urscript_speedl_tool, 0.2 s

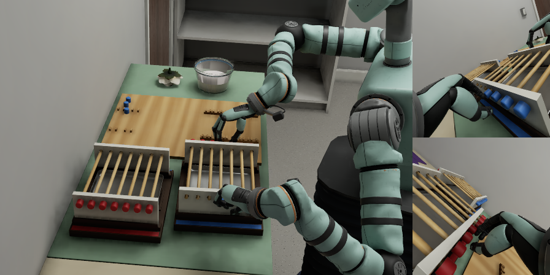R 86 801 1225, -23 96 -18, -97 -24 -2, 14, tips 13 26 105, 20 52 105, 6 53 105. L 81 799 952, -17 88 45, 89 34 -32, 11, tips 13 -23 104, 13 -56 106, 5 -36 62. Base. Camera 890, 2 54 84, 100 -4 0

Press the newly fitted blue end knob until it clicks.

speedl(in_tool([0.020, -0.002, 0.000, 0.00, 0.00, 0.00]), a=5) # right
rq_move(209) # right
set_thumb([0.000, 0.000, 0.000]) # right
set_index([0.000, 0.000, 0.000]) # right
set_middle([0.000, 0.000, 0.000]) # right
speedl(in_tool([0.018, -0.005, 0.009, 0.00, 0.00, 0.00]), a=5) # left
rq_move(219) # left
set_thumb([0.000, 0.000, 0.000]) # left
set_index([0.000, 0.000, 0.000]) # left
set_middle([0.000, 0.000, 0.000]) # left
set_base([0.000, 0.000, 0.00])
